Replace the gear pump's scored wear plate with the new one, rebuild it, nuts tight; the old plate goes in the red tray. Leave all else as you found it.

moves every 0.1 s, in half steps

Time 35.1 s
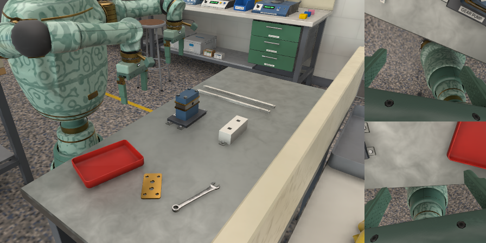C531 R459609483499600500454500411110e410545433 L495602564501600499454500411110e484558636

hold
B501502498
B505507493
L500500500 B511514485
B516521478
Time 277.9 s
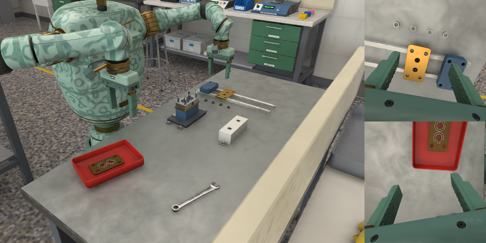C531 R456604447500600500421499561074e386555430 L545622562500600498420501560074e533563632

L558542558
L543552543
L530556532
L520560521
L512560514
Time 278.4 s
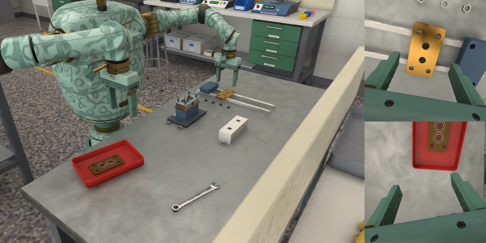C531 R456604447500600500421499561074e386555430 L555637571500600499420501560074e530570638

L506556508
L505546504
L501526502
hold
hold
hold
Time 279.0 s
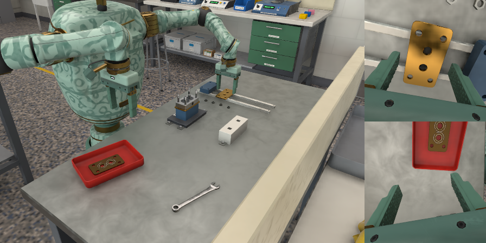C531 R456604447500600500421499561074e386555430 L556645572500600499420501560074e530573638

L500510500500498500500
L500520500
L497522499
L498520501
L498512501
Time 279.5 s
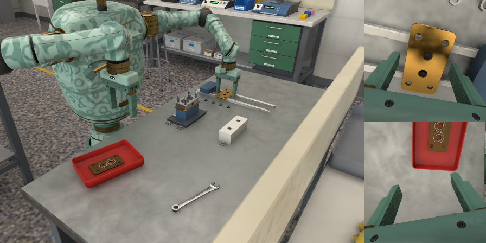C531 R456604447499600500421499561074e386555430 L556649571500600499420501560074e531574637

hold
hold
L500498500499500498460
L500498500499500498460
L500500500500500500460
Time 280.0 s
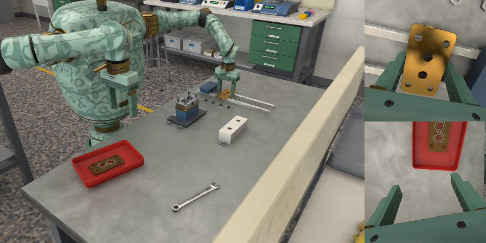C531 R456604447500600500421499561074e386555430 L556650571501600499420501560058e531574637

L500500500500500500490
L500500500500500500490
L498500501500500500490
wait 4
L500478500
L500456500
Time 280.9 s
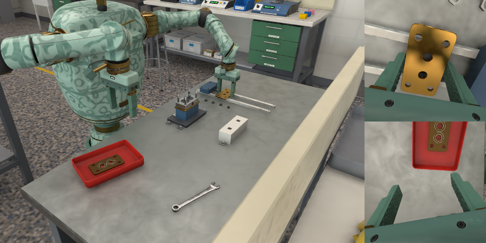C531 R456604447499600500421499561074e386555430 L556648571501600499420501560058e531574638

L495428496
L488410490e497470504
L478406480
L466410466
L452426453
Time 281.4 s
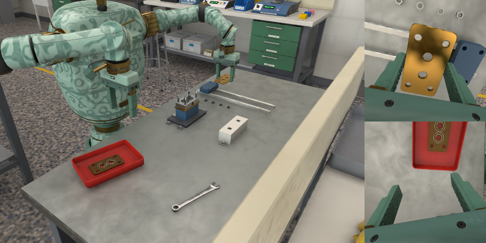C531 R456604447499600500421499561074e386555430 L551627567501600499420502560058e530567637

L441442440
L433460433
L430474431
L429486429e518466432
L428492427e516466424
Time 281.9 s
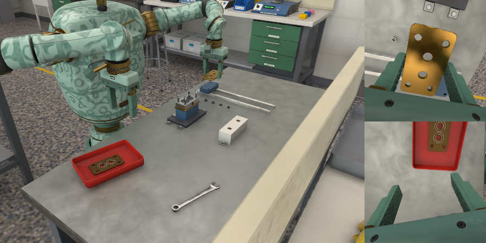C531 R456604447499600500421499561074e386555430 L534617550501600499420501560058e536558622

L425496426e513470418
L425496426
L428496427
L430496431
L439498440
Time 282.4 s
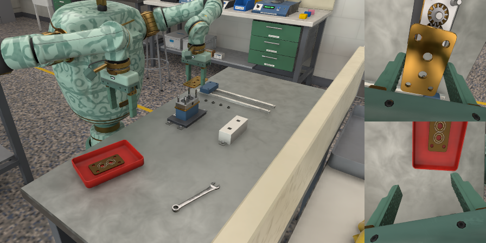C531 R456604447499600500421499561074e387555430 L514617530501600499420501560058e537551598

L452502453
L472512472
L486518487
L495518496
L497512499
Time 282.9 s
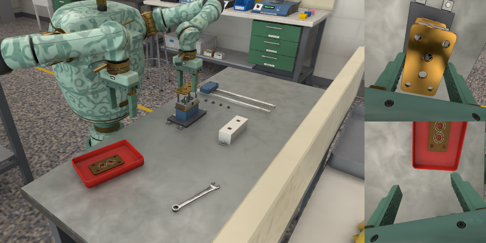C531 R456604447499600500421499561074e386555430 L507621523501600499420501560058e537552588

L498504501
hold
hold
L500506500
L500512500498500501500
